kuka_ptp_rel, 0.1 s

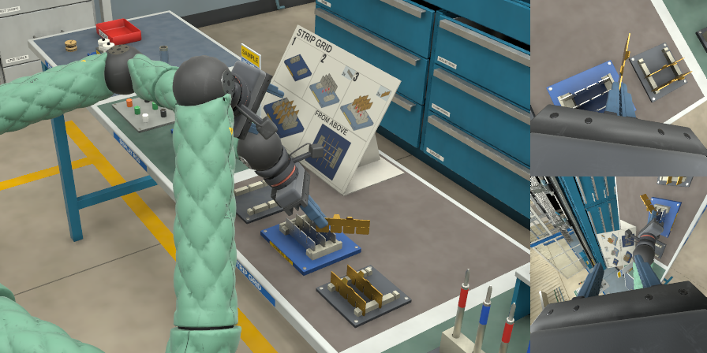R joints 72 61 -18 119 87 -91 -62, 661 -384 430, 72 41 -55, -55 -14 -82, 56. L joints 97 6 -91 88 -113 66 54, 830 -302 97, 50 -34 -80, -56 -83 -1, 1. Torso joints 499. Camera 108 -1406 1026, 40 75 -53, 88 -47 0

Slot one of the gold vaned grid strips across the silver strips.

L: PTP_REL {A1 0.36, A2 0.15, A3 -0.34, A4 1.07, A5 -1.18, A6 2.21, A7 4.56}
L: GRIP(0.0)
